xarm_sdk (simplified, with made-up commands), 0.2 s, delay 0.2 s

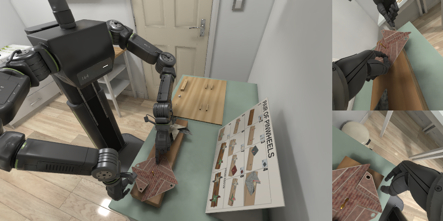R 500 -271 833, -2 57 -82, 2 -82 -57, 7, tips 12 25 104, 13 52 105, 5 37 62, -8 34 55, -18 33 50. L 512 -74 810, 2 -4 -100, -49 87 -4, 0, tips 28 -65 80, 24 -93 102, 5 -34 54, -8 -32 49, -18 -31 46. Base. Camera 781 -376 1438, -43 60 -67, 84 54 -6
right.set_servo_cartesian([499.9, -271.4, 832.8, -145.1, 0.2, 1.5])
right.set_gripper_position(77)
right.move_thumb(12.5, 24.6, 104.4)
right.move_index(12.9, 52.3, 104.9)
right.move_middle(5.3, 36.9, 62.1)
right.move_ring(-7.9, 34.0, 55.0)
right.move_little(-17.9, 32.7, 49.7)
left.set_servo_cartesian([512.0, -74.0, 810.3, -177.5, -0.2, -150.5])
left.set_gripper_position(0)
left.move_thumb(27.7, -65.4, 79.6)
left.move_index(24.0, -92.7, 102.0)
left.move_middle(4.6, -33.7, 53.8)
left.move_ring(-8.2, -31.7, 49.5)
left.move_little(-18.4, -31.4, 45.6)
base.move(0.0, 0.0, 0.0)

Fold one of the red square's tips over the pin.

right.set_servo_cartesian([535.0, -283.4, 825.2, -145.3, 0.1, 1.4])
right.set_gripper_position(84)
right.move_thumb(12.0, 25.0, 104.9)
right.move_index(12.3, 52.9, 105.1)
right.move_middle(5.2, 36.9, 62.1)
right.move_ring(-8.0, 34.0, 54.9)
right.move_little(-17.8, 32.7, 49.6)
left.set_servo_cartesian([512.1, -73.1, 807.5, -178.2, -0.1, -150.6])
left.move_thumb(28.2, -66.1, 79.4)
left.move_index(24.0, -89.1, 103.1)
left.move_middle(4.6, -33.7, 53.7)
left.move_ring(-8.1, -31.2, 49.8)
left.move_little(-17.8, -31.1, 45.6)
base.move(0.0, 0.2, 0.0)
